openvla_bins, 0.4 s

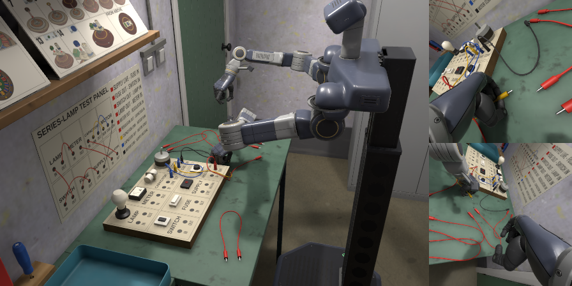R 51 -189 1765, 5 87 50, -74 36 -57, 10, tips 18 29 106, 18 64 108, 6 43 74, -10 40 66, -21 39 60. L 28 96 1598, 4 87 50, 93 -22 31, 1, tips 17 -34 106, 18 -59 107, 7 -43 75, -10 -40 66, -21 -39 60. Base. Camera 874, -5 -87 -50

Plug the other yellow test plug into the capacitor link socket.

128 128 128 128 128 128 26 128 128 128 128 128 128 128 128 128 128 128 128 128 128 128 128 128 128 128 128 128 0 130 118 122 131 136 123 128 128 125 128 128 126 128 128 126 128 128 128
